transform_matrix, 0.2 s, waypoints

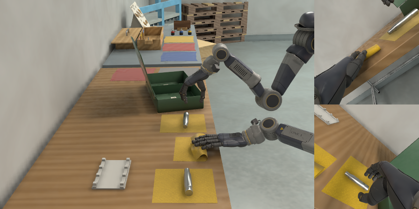R 575 -116 952, -1 0 -100, 100 0 -1, 50, tips 15 14 124, 21 79 126, 4 79 125, -12 80 122, -28 81 109. L 495 112 807, 47 -2 -88, -88 4 -47, 30, tips 55 -104 75, 27 -144 96, 4 -154 102, -18 -145 98, -39 -122 86. Base. Camera 621 1350 1542, 7 -92 -38, -100 -6 -4
right matrix: 0.002 1.000 -0.005 0.575 1.000 -0.002 0.002 -0.116 0.002 -0.005 -1.000 0.952; gripper: 0.050; thumb: 0.015 0.014 0.124; index: 0.021 0.079 0.126; middle: 0.004 0.079 0.125; ring: -0.012 0.080 0.122; little: -0.028 0.081 0.109
left matrix: -0.045 -0.882 0.469 0.495 -0.999 0.039 -0.022 0.112 0.001 -0.469 -0.883 0.807; gripper: 0.030; thumb: 0.055 -0.104 0.075; index: 0.027 -0.144 0.096; middle: 0.004 -0.154 0.102; ring: -0.018 -0.145 0.098; little: -0.039 -0.122 0.086
base: 0.000 0.000 0.000

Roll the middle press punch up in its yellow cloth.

right matrix: 0.001 1.000 -0.001 0.575 1.000 -0.001 -0.006 -0.117 -0.006 -0.001 -1.000 0.952; thumb: 0.015 0.015 0.124; little: -0.027 0.081 0.109
left matrix: -0.046 -0.883 0.467 0.495 -0.999 0.040 -0.023 0.112 0.002 -0.467 -0.884 0.807; thumb: 0.056 -0.103 0.075; index: 0.027 -0.143 0.097; ring: -0.018 -0.144 0.098; little: -0.039 -0.122 0.087
